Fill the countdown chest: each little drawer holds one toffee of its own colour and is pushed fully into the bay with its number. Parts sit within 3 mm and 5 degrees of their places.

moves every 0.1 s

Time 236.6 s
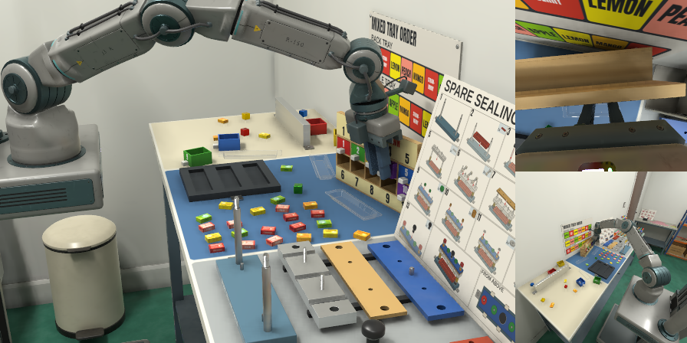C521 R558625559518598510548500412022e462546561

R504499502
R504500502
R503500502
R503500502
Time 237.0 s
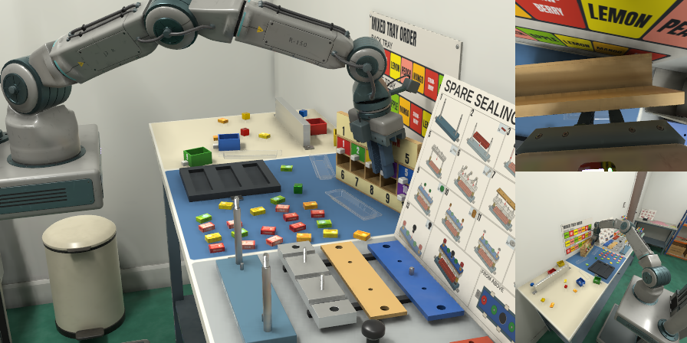C521 R559625560518598510548500412022e463547562

hold
hold
R500500500
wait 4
R494500497
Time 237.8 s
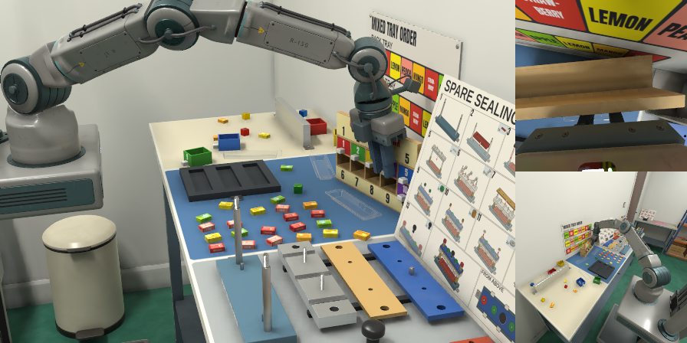C521 R560625561518598510548500412022e464548563

R487500493
R479499489
R476498491
R480494506501499500500
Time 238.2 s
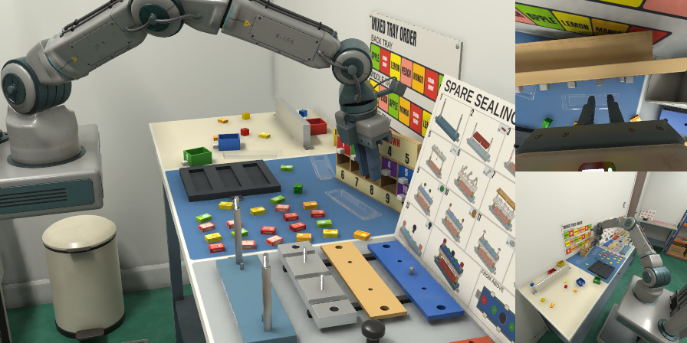C521 R553625557519598510548500412022e458541559

R484490523501498500500
R479489538501497500500
R467492546
R457495547501498499500
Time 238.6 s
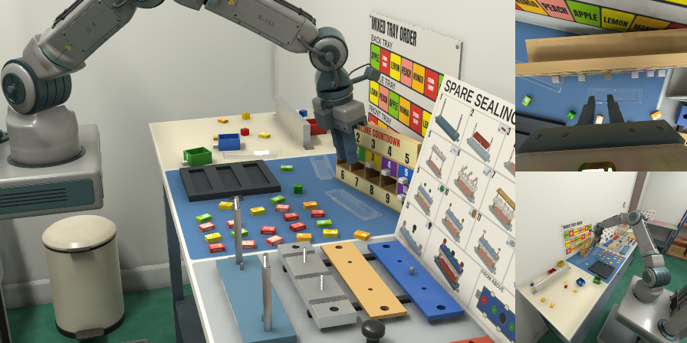C521 R541621573519598511551500414022e451528562

R452497547501498499500
R453499548501498500500e473468514
R458499552502497500500e478474517
R467500557502496499500e485480521
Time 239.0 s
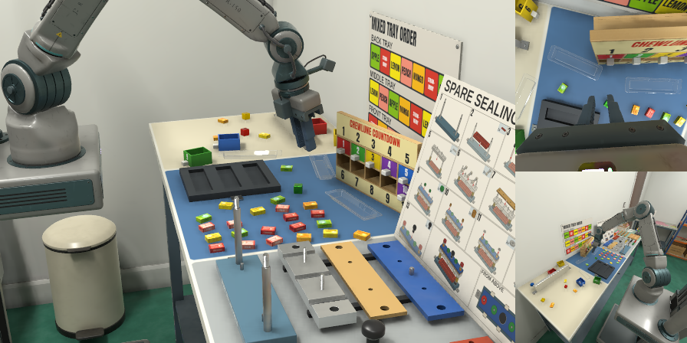C521 R522621593520597514554501416022e440514569

R475500562502495499503
R483500565502494499500
R490500566503494498500
R493500567503494498500
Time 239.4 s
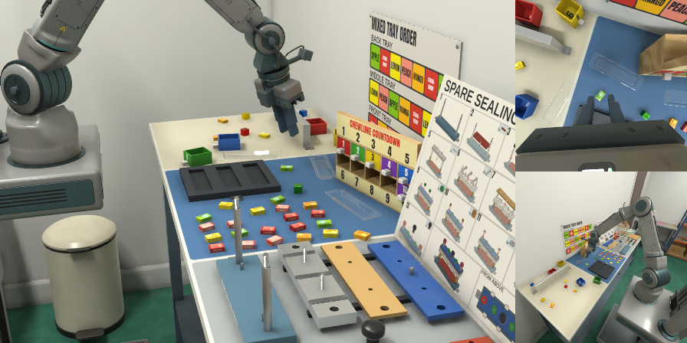C521 R515621619521596518560502420025e439510580

R493500568502494498500
R493499568502494497500
R493499567502494497503
R494500567503494497500
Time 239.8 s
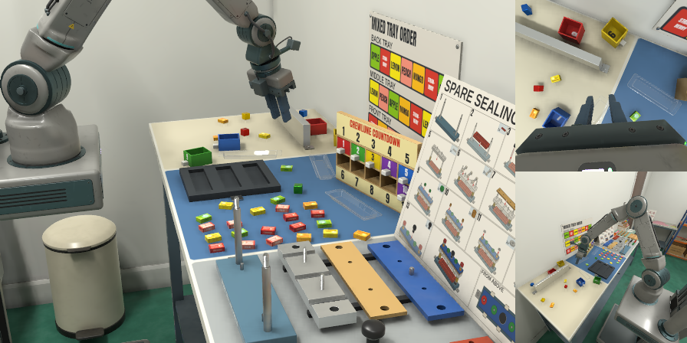C521 R511621647523595523567501426028e441509593

R495500567503494497500
R498500567502495497500
R503500567502495498500
R512500566501496498500
